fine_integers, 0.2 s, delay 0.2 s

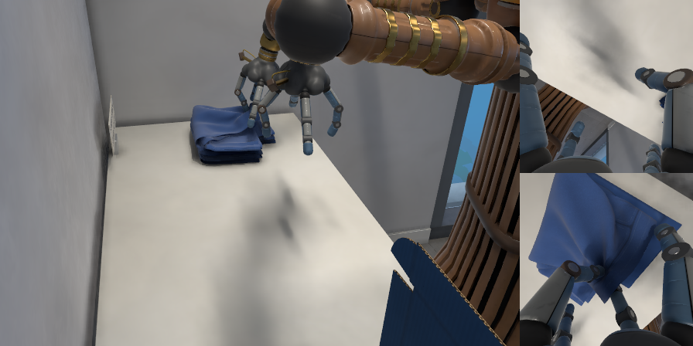R 641 -369 123, 26 2 -97, -96 -7 -26, 0, tips 0 -17 177, 115 0 177, 1 2 179, -116 0 177. L 480 41 239, 0 0 -100, 99 15 0, 140, tips 0 80 179, 146 0 157, 0 -79 179, -144 0 159. Base. Camera 482 1159 740, 7 -87 -49, -100 -9 1
64110,-36859,12303,-21509,20016,-2588,23,0,-1746,17672,11540,4,17735,112,237,17927,-11560,2,17678,48035,4109,23886,-20492,-23749,11,13952,0,7990,17890,14623,5,15725,25,-7922,17871,-14441,36,15909,0,0,0

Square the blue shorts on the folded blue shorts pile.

63112,-37120,10924,-21193,19760,-3038,0,0,784,15992,11613,4,17656,32,-3870,14419,-11529,2,17692,48052,4128,23881,-20467,-23771,24,13973,0,7972,17891,14610,4,15696,26,-7934,17873,-14627,36,15777,0,2,-4
